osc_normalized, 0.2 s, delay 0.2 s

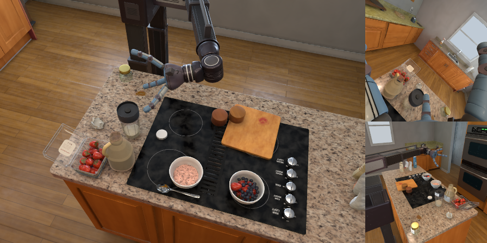R 124 -824 471, -91 -36 -19, -39 92 10, 142, tips 0 -112 126, 90 52 134, -78 45 143. Camera 444 -1461 1172, -16 59 -79, 96 28 2

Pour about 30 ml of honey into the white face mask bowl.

[0.000, 0.000, -0.044, 0.000, 0.000, 0.000, -1.00, 0.000, 0.000, 0.000, 0.000, 0.000, 0.000, 0.000, 0.000, 0.000]
